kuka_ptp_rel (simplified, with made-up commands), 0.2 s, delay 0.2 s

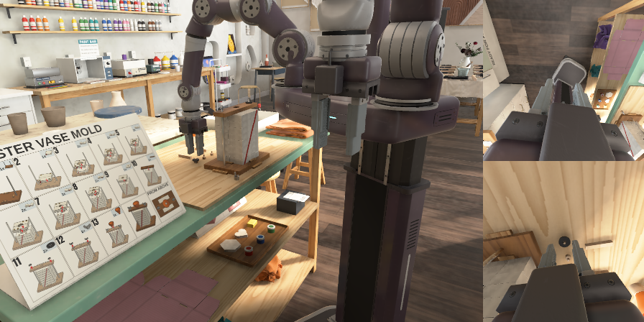R joints 54 45 30 91 -1 16 -83, 276 -491 918, -2 2 -100, 48 -88 -2, 34. L joints 20 -3 29 112 0 42 0, 341 288 1156, -1 -1 -100, 35 -94 0, 42. Torso joints 852. Base. Camera 700 655 1307, -45 -83 -34, -88 48 -3

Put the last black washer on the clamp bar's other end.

L: PTP_REL {A1 -0.04, A2 0.02, A3 -0.01, A4 -0.02, A5 -0.01, A6 0.01, A7 0.05}
